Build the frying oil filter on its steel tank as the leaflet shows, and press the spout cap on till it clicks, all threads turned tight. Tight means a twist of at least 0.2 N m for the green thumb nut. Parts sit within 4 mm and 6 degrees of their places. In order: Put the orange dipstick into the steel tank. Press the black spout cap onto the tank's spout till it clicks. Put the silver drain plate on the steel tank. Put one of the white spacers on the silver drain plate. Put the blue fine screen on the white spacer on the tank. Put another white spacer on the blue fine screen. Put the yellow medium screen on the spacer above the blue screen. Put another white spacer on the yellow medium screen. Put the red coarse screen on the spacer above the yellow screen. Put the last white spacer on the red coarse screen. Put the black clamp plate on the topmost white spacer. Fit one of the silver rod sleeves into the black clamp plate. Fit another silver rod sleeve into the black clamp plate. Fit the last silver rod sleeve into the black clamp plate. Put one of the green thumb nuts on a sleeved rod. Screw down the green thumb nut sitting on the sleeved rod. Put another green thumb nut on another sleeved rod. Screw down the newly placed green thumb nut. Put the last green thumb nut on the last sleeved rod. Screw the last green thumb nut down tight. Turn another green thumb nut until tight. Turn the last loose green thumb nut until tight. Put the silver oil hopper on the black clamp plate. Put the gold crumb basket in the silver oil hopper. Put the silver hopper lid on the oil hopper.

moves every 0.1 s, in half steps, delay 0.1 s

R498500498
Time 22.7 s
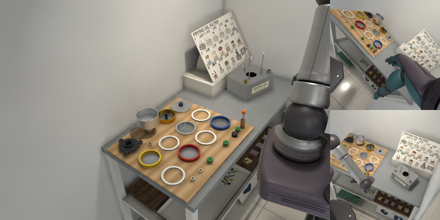C536 R638664498500600500409500543096t515488623i521606624m504606625r487607622l472604602e612556448

B498496500
B492486500
B484473500
B477461500
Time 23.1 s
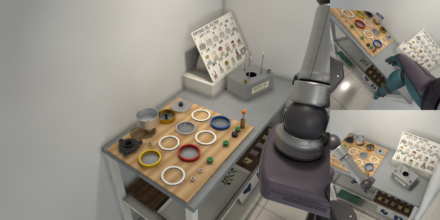C536 R642664501500600500409500543096t515488623i521606624m504606625r487607622l472604602e618556452

B473453500
B472450500
R500498500 B473452500
R498498498 B477459500
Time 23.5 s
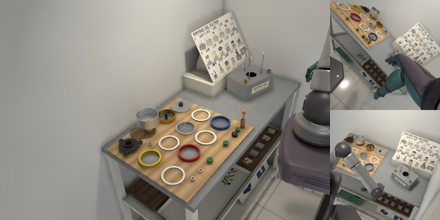C536 R663664516500600500409500543096t515488623i521606624m504606625r487607622l472604602e637556466

B482469500
B490482500
hold
hold
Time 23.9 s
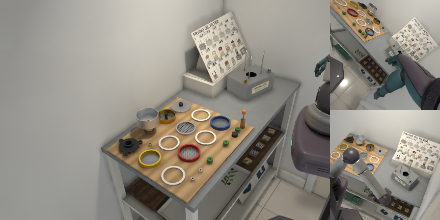C536 R672664522500600500410500543096t515488623i521606624m504606625r487607622l472604602e645556471

hold
hold
hold
hold
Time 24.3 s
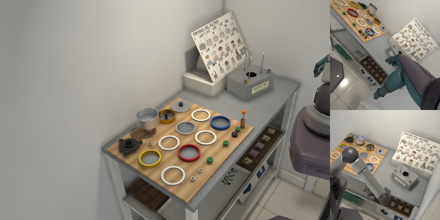C536 R671664521500600500409500542096t515488623i521606624m504606625r487607622l472604602e645556472

hold
hold
hold
Ri501500500r500495501
Rm501500500r500472499l501485506
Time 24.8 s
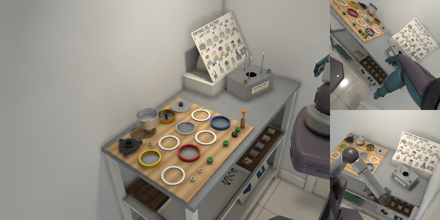C536 R671664521500600500409500542096t515488623i521606624m504606625r487607622l472604602e645556472

Ri502500500m502500500r501440477l505454502
Rr502443452l507438477
Rr505469449l506455454
Rr502494470l504484459
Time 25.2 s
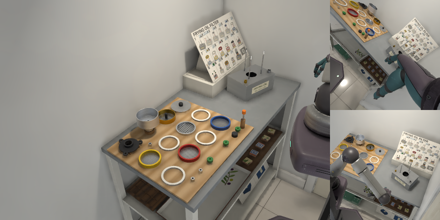C536 R671664521500600500409500543096t515488623i523605624m506606625r490541586l477544592e645556472

Rr500500493
Rr500500498l501500496
R488498497t500509501i500488501m500491500r500500498l501500498
R461492495500498500500t500512501i500485501m500488500
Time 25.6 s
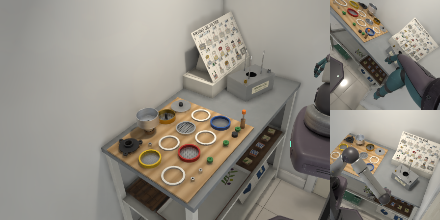C536 R671664521500600500409500543096t515490624i523602625m506604625r490540568l479538561e645556472

R429492491502492500500t500514501i501487500m500488500
R395504488504482500500t500512500i501489500m500488500
R377522486508472497500t500513500i500488500m500488500
R367534486510464497500t500512500i500488500m500488500
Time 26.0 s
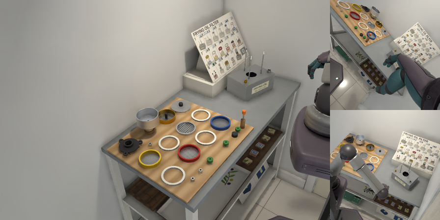C536 R656665520500600502406500534062t515508624i524583625m506587625r490540567l479539560e639552468

R366540484510462499500t500511500i500488500m501488500
R366544484510460501500t500510500i500495500m501488500
R368544484510460501500t500507500i500496500m500495500
R368544484510458501500t500503500i500498500m500496500
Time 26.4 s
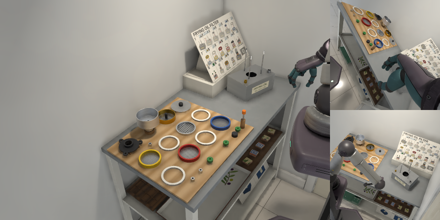C536 R633672518500600508401499512038t515520624i524573625m507573625r490540567l479539560e634551468

R368544484510458501500t500499500
R368544484510458503500t501508498i499495499m500494498r500500498l500501498
R368544484510460503500t500503500i500498500m500498500r500500499l500500499
R369544486510460503500t499500500i500501500m500501500
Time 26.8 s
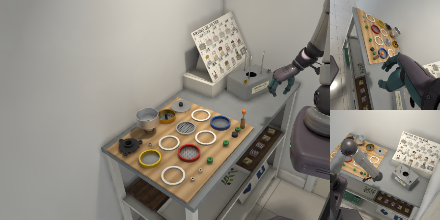C536 R610680516496599513401498486028t516525624i523569625m506569624r490540565l479539559e630553473

R368544484510460505500t499497501r500500501l500500501
R368544484508462505500
R377542486508468505500
R393536488506478504500
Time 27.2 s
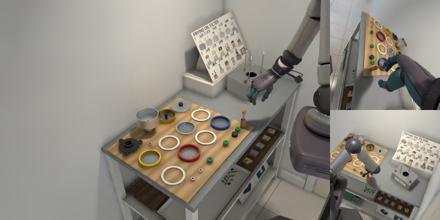C536 R590687514491598516406497467034t515522625i524571625m507571625r490540566l479539560e627557479

R421526490
R455514493
hold
hold
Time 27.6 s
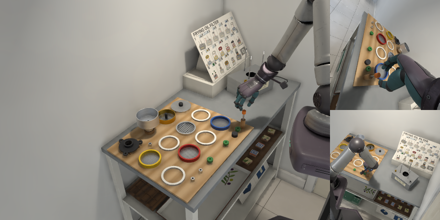C536 R577692513489598518408497460034t515522625i524571625m507571625r490540566l479539560e622561485

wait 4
R502498498
hold
hold
hold
R500498498
hold
hold
R502522496e495514516
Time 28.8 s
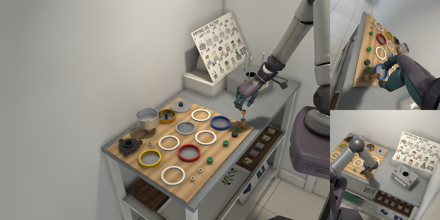C536 R577691513489598518408497460034t515522625i524571625m507571625r490540566l479539560e622561485

R502542496
R502546498
R502534498
R502518498
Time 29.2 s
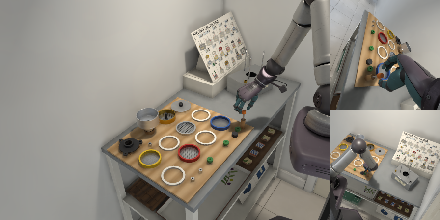C536 R577697513489598518408497460034t515522625i524571625m507571625r490540566l479539560e622565489

hold
hold
Rt500506500i500495500m500496500
hold
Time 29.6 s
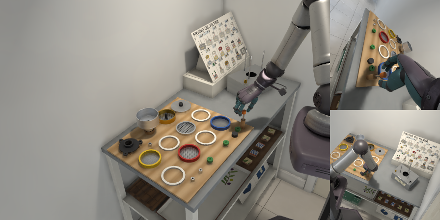C536 R577699513489598518408497460034t515522625i524571625m507571625r490540566l479539560e622567491

Rt500506500i500495500m500496500
Rt500505500i500495500m500496500
Rt500505500i500495500m500496500
Rt500505500i500495500m500496500
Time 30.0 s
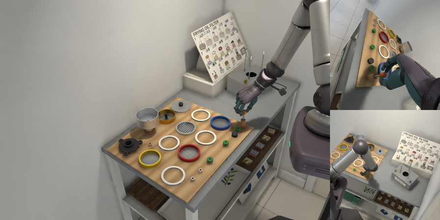C536 R577699513489598518408497460021t515529625i524565625m507566625r490540566l479539560e622567491

Rt500505500i500495500m500496500
Rt500505500i500495500m500496500
Rt500500499i500500499m500495501
Rt501504499i500498499m500499500
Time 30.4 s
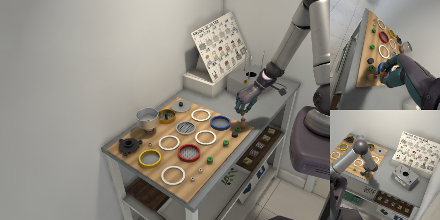C536 R577699513489598518408497460012t515533625i524560626m507562625r490540566l479539560e622567491

Rt501510497i499496499m500498498r500500498l500500499
Rt501515496i499494499m499497497r500500497l501500497
Rt501511497
R502492498r500500497l501500497
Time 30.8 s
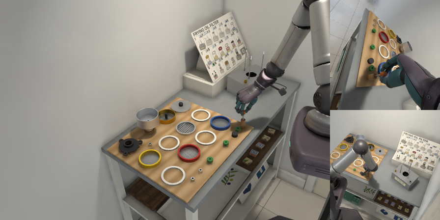C536 R577699513489598518408497460010t515535625i524560626m506561625r490540565l479539558e622567491

R500480498r500500497
R500458498r500500497l500500498
R500438498i499494498r500500497l500500498
R502424498t501511497r500500497l500500498
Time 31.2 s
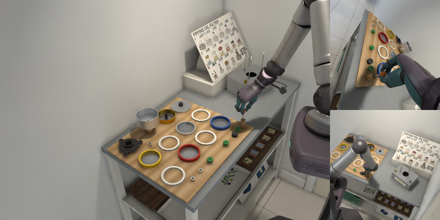C536 R577696513489598518408497460010t515535625i524560626m506561625r491540561l479539555e622565489

R502426498i498493498l500501498
R502450500r499501498l500501498
R502474500t501511496m500496498
Rl500501499
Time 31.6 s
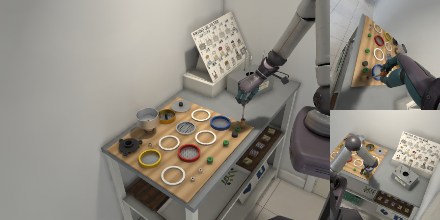C536 R577684513489598518408497460010t514535625i524560626m506561625r490540558l479540552e621556478

Rt501512496r500501499l500501499
Ri499492497
R500500498
Rr500502499
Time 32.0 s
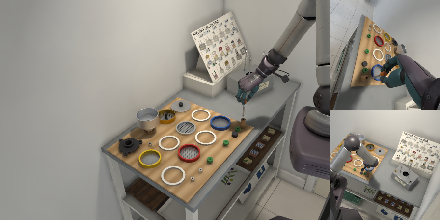C536 R577683513489598518408497460010t514535624i524560626m506561624r490541557l478541551e621556478

hold
R500500498t502513496m500495498
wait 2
R506480522500502500500
R512462545498508500500
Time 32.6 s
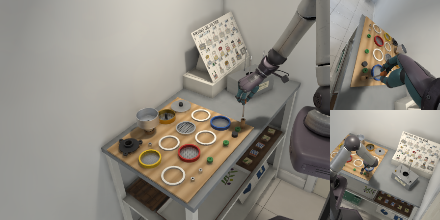C536 R577684513489598518408497460009t514535624i524559625m506560624r490543556l478541551e621556478

R520452573498520500500
R523456588496532500500
R526464598496542500500
R526468602496546500500
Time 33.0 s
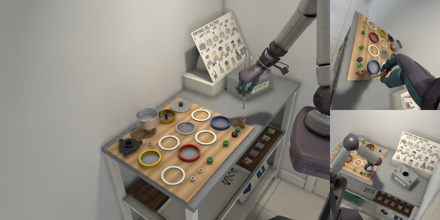C536 R579677523491598518405496469009t514535624i524559625m506560624r490543556l478541551e621555477

R526472600498546500500
R526474600498546500500
R526476600498546500500
R526474600496546500500
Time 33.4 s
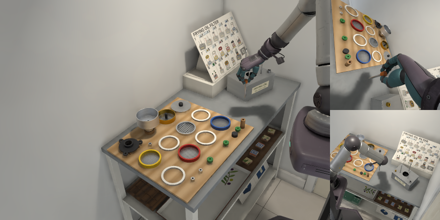C536 R584672541495598517400496496009t514535624i524559625m506560624r490543556l478541551e621557479

R526476600496546500500e484516521
R526476600498544500500e482518523
R526480604498544502500e482522527
R526484604498542502500t503512496i498491497m501496499
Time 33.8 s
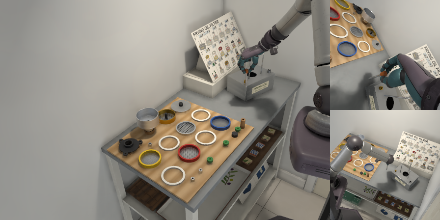C536 R588668559500599515403496523009t514535624i524559625m506560624r490543556l478541551e619559483

R523498592500534502500
R518510571500522500500
R511514541
hold
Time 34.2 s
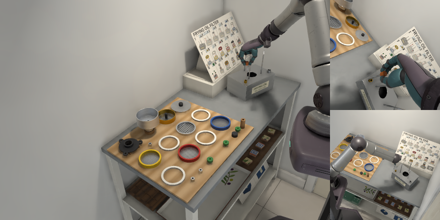C536 R593668576502599513410496544010t515535624i524559625m507561625r490543556l478541551e617566490

hold
hold
hold
R502498498
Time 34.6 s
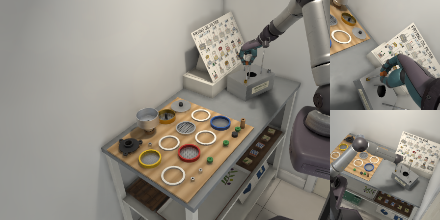C536 R593669578502599514411496544010t515535624i524559625m507561625r490543556l478541551e617566491

hold
R502496498
R502494498
hold
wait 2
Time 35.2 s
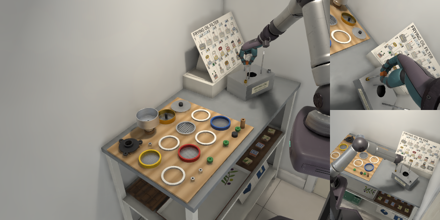C536 R593668578502599514410496544010t515535624i524559625m507561625r490543556l478541551e617566491

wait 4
R506496496508502505500
R508494493515502509500
R510494493515502507500
hold
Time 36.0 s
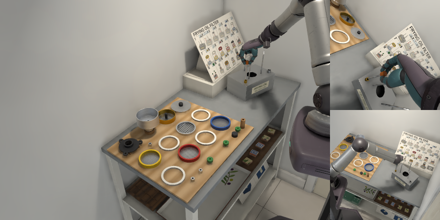C536 R594668578500599517411492545010t515535624i524559625m507561625r490543556l478541551e619565490

hold
hold
hold
hold
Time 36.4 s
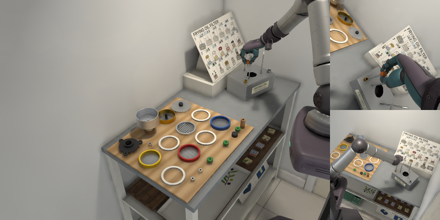C536 R594668578499598521411489545010t515535624i524559625m507561625r490543556l478541551e621565489

hold
hold
R500498496
R498500496500500502500
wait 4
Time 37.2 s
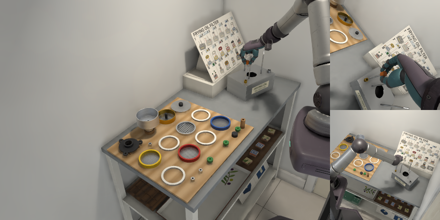C536 R594668578498598521411489545010t515535624i524559625m507561625r490543556l478541551e621565489

hold
hold
R502494496508500501500
R504490494516500503500
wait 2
R502496496
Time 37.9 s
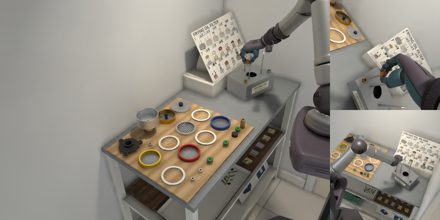C536 R594667578497596527411485544010t515535624i524559625m507561625r490543556l478541551e624564488

hold
hold
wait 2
R500480498498500500500
R498466498494500498500
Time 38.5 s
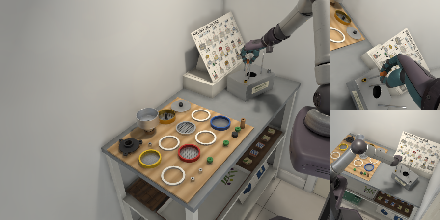C536 R594667577497596527412484544010t515535624i524559625m507561625r490543556l478541551e624563487

R498472498486498495500
R498496498477498492500
R498520498475498492500
R498530498477500492500
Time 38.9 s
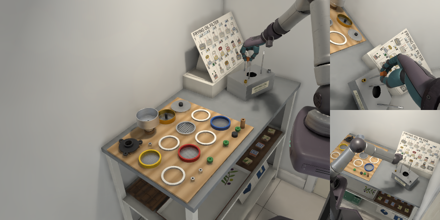C536 R594663577499598521411489544010t515535624i524559625m507561625r490543556l478541551e620563487

R500522496486500495500t503512497m499495498
R500512496492500497500
hold
hold
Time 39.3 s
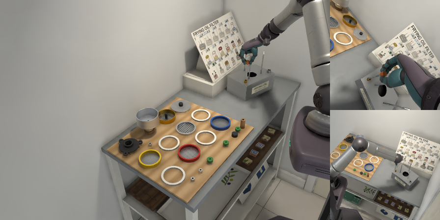C536 R594668577502599510411497545009t515535625i524559625m506560625r490543556l478541551e617566490

hold
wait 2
R500476496506500502500
R502462496512500501500
R502480498518500503500
